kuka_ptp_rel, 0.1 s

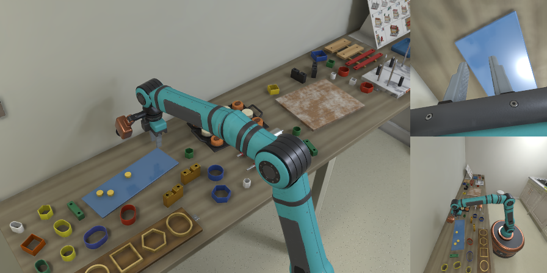R joints 16 17 83 0 79 -77, 804 -211 87, 0 -1 -100, -88 47 0, 31. Camera 79 742 1181, 35 -65 -67, -88 -48 0

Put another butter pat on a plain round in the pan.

PTP_REL {A1 -1.64, A2 0.21, A3 -0.11, A4 -0.01, A5 -0.11, A6 1.64}
